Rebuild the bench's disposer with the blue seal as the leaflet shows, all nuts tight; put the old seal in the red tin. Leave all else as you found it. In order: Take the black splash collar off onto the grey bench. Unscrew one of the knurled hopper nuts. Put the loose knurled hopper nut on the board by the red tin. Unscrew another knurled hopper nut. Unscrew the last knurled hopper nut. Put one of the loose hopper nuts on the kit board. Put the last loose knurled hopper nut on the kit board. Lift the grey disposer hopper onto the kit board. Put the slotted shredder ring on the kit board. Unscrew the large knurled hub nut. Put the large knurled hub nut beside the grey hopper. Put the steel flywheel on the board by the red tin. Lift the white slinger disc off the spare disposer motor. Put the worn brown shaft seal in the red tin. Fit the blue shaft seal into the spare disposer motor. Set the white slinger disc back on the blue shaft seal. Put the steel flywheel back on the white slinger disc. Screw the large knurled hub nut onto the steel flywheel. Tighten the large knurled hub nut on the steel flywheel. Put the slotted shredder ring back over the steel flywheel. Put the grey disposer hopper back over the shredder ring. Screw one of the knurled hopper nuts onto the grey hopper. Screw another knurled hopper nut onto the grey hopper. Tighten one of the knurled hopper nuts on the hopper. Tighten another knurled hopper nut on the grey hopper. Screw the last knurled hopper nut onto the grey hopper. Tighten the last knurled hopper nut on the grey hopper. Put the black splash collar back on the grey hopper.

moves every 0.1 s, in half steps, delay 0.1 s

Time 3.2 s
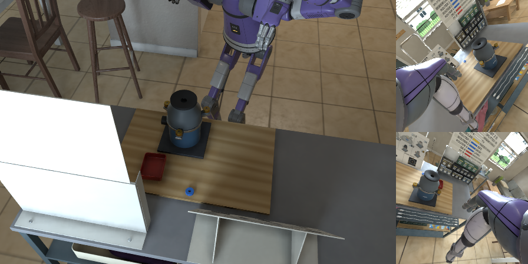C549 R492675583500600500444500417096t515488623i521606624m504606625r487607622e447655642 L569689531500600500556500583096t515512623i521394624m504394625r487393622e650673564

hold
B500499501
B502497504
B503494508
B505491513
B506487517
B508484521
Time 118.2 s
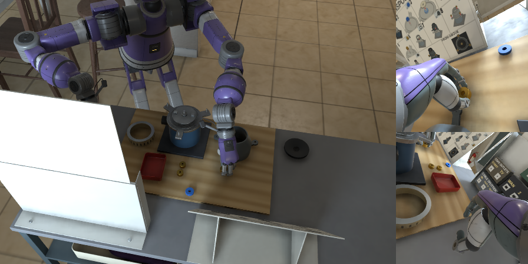C549 R418759470500600500554500416020t517522606i517571607m506543574r490540566e343703533 L531775442500600501478499598021t515471624i524435625m506436625r490457556e538716539

hold
L500500500
hold
hold
R527490506500502500500
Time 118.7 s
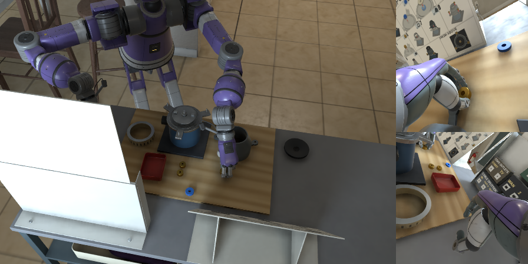C549 R418759470500600500554500416020t517522606i517571607m506543574r490540566e343703533 L531776442500600500478500598021t515471624i524435625m506436625r490457556e538716539

R557480513500506500500
R581472516500508500500e540468437
R592468518500508500500e554458425
R598466519500508500500e566454425
R598468519500510500500e574452426 Lt501487496i498508498
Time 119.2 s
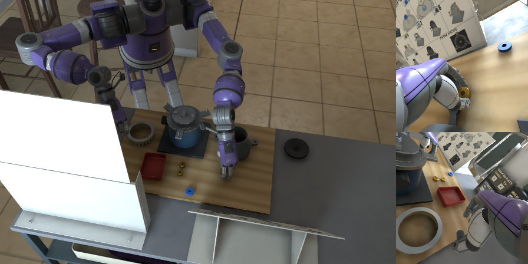C549 R441751474500600500547500412020t517522606i517571607m506543574r490540566e355694517 L531776442500600500478500598021t515471624i524435625m506436625r490457556e538716539

R598466519500510500500
R600464521500508500500
R598466521500508500500
R598466519500510500500e606454453
R598468519500510500500e607456463
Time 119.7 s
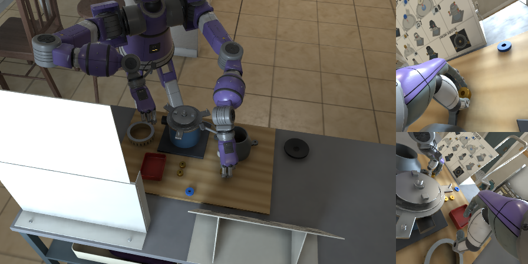C549 R468741480500600500539500408020t517522606i517571607m506543574r490540566e380682501 L531776442500600500478500598022t515472624i523434625m506436625r490457556e538716539

R600464521498508500500e613462472
R598466521500508500500e610468482
R592470518500508498500e600468493
R569492514500506498500e576488495
R541514508498504500500
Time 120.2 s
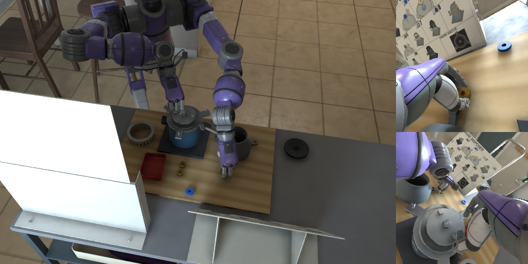C549 R491736485500600500532500405020t517522606i517571607m506543574r490540566e408674496 L531776442500600500478500598022t515472624i523434625m506436625r490457556e538716539

R516522502
R504520501
hold
R500504500
hold
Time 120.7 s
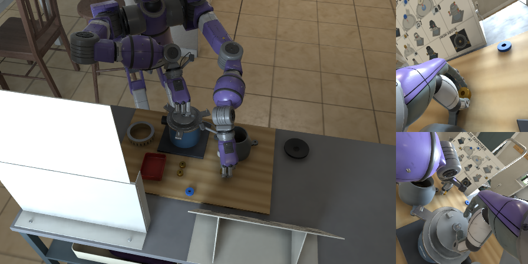C549 R492739485500600499532500405020t517522606i517571607m506543574r490540566e411676496 L531776442500600500478500598022t515472624i523434625m506436625r490457556e538716539

Lm501505499
Lt500490497i499506498m501504499
R500508500502500500500 Lt500497499i500502499m500501499
R500518498 L500498500t500501500i500499500m499500500
R500524498 Li500498500m499499500
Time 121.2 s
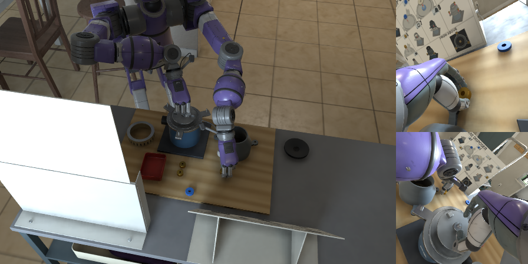C549 R492741484500600500532500405020t517522606i517571607m506543574r490540566e411677495 L531776442500600500478500598024t515473624i524434625m506435625r490457556e538716539

R500522500 L500496500t500501500i500498500m500498500
R500518502 L500490500t500502500i500498500m500497500
R500516500 L500482500t500506500i500495500m500494500r500501502
R500514500 L500470500t500511500i500489500m500489500r500501505
R500510500 L500464500m501490500r500503506
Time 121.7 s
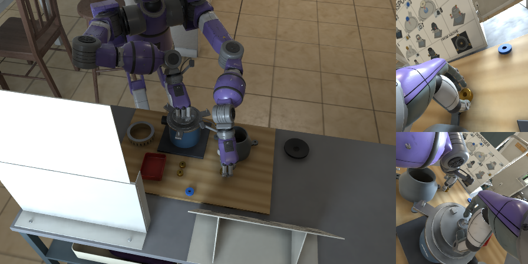C549 R492746484500600500532500405020t517522606i517571607m506543574r490540566e412680494 L531772442500600500478500598037t515479624i523427625m506428625r490458558e539714539

L500476500r500502506
Lr500501505
Lm500499500
Ri500501501 Lr500500502
Rt500503500i500498501
Rt501505500i501496501 Lr500500501
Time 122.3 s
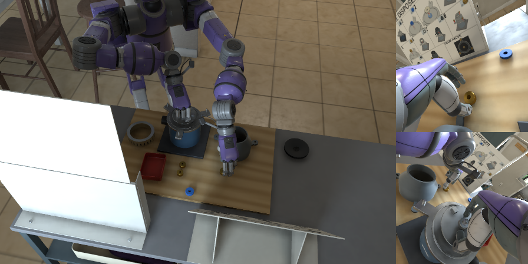C549 R492746484500600500532500405020t517522606i517571607m506543574r490540566e412680494 L531769442500600500478500598049t515485624i524421625m506421625r490460565e539713539

hold
Ri500496500
Rt500502500i500496500
Ri500496500
Rt500502500i500496501
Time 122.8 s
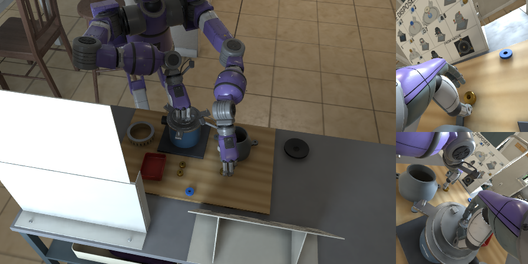C549 R492746484500600500532500405011t517528606i518565607m506543574r490540566e412680494 L531769442500600500478500598049t515485624i524421625m506421625r490460566e539713539

Rt500503500i500496501
Rt500503500i500496500
Rt500498500i501495500
Rt500498500
Rt500500499i500499500
Rt500506498i500497498m500500499r500500499
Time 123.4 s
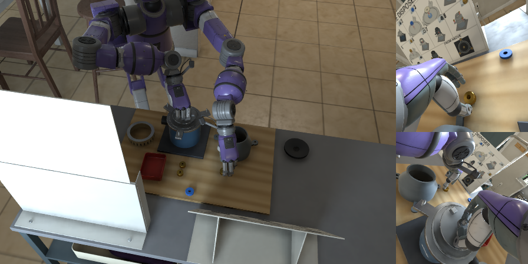C549 R492746484500600500532500405009t517528606i518561607m506543574r490540566e412680494 L531769442500600500478500598049t515485624i524421625m506421625r490460566e539713539

Rt501510497i501494497m500500497r500500497
Rt501511496i502491495
Rm500500497r500500497
Rt501511496i502489495m500500497r500500497
R500494500m500500497
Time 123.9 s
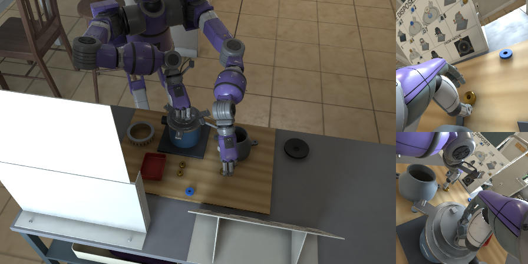C549 R492746485500600500532500405007t517531606i518562607m506543570r490540562e412680494 L531769442500600500478500598049t515485624i524421625m506421625r490460566e539713539

R500486500m500500497r500500497e497486504
R500468500t501510495m500500497e497476508
R498454498m500500497r500501497
R483450489
R463452478m500501498r500501498
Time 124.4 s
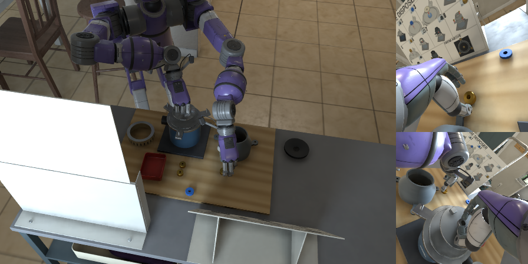C549 R491738484500600500532500405007t517531607i518562608m506544565r490541558e409675496 L531769442500600500478500598049t515485624i524421625m506421625r490460566e540713539

R437476464
R418504453e414514509
R413528449m500501499r500501499e411526511
R418540451e419536512
R418552453e425542515
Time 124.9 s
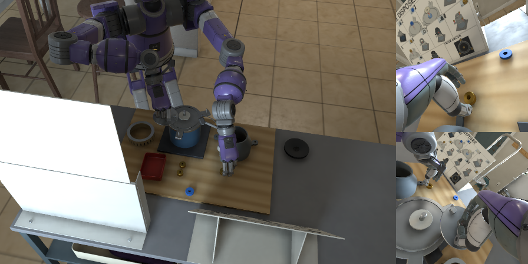C549 R470740472500600500532500405007t517531607i518562608m506545563r490542556e387680498 L531769442500600500478500598049t515485624i524421625m506421625r490460566e539713539

R422556456e431542518
R422562456e436540521
R422564456e444540522
R426562457e450536523
R427564459e456534524 Le500492500
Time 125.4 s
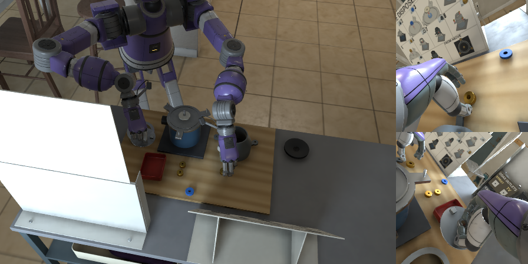C549 R447759458500600501532501405008t517531607i518562608m506545563r490543556e371691504 L531769442500600500478500598049t515485624i524421625m506421625r490460566e540713539

R437568464e469532518
R446574470e480530511
R468572483e496530501
R485564492e503524496
R494546497
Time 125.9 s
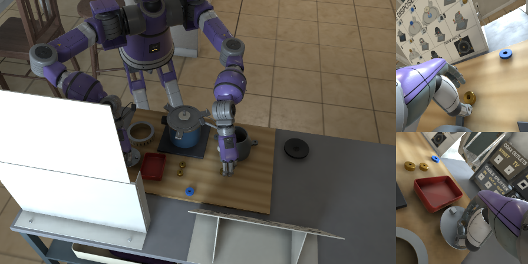C549 R437777453500600501532501405008t517531607i518562608m506545563r490543556e366699506 L531769442500600500478500598049t515485624i524421625m506421625r490460566e540712539

R498532500
R500514500
hold
hold
Rt501508496i501491496 L485478516t500503500i500497500m500497500
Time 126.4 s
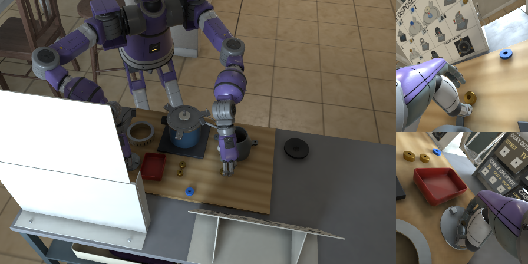C549 R437780453500600500532500405008t518531607i518562608m506545563r490543556e367701506 L531769442500600500478500598049t515485624i524421625m506421625r490460566e540712539

Rt500503499i500497499 L471454534
Rt500499500i500501500 L461436547
R500498500t500498500 L454428554m500499500
R500492500t500498500i500502500 L447420557
R500486500t500497500i500502500 L447422559e525452520
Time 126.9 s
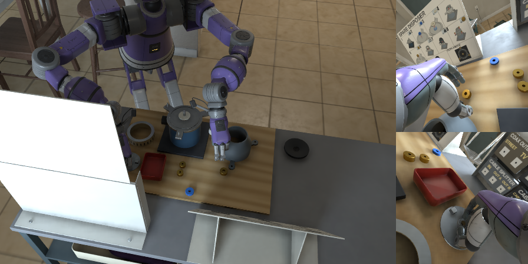C549 R437779453500600500532500405011t517529607i518564608m506545563r490543556e367700506 L519751455500600500478501598055t515488624i524418625m506418625r490460566e550704545

R500478500t500496500i500504500 L444426562
R500474500t500498500m500499504r500499504 L442430566
R500470502m500500506r500499505 L439442568
R502466500i499501499m500500506r500499505 L435452571e503466507
R500478500t500501499m500500506r500499505 L432466577e498470502
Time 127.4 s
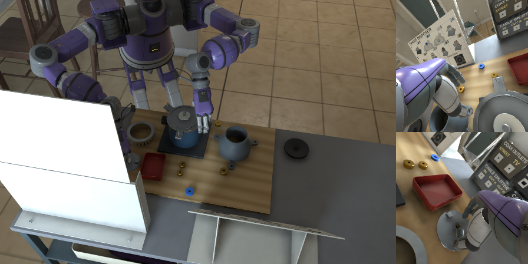C549 R437771453500600500532500405015t517526607i518567608m506545569r490541561e365698507 L502734474500600499478501598055t515488624i524418625m506418625r490460566e554694549

R500492500m500499505r500499505 L434484577e496480499
L449508557
Rm500499502 L468526536
Rr500500501 L485532518
L493522505
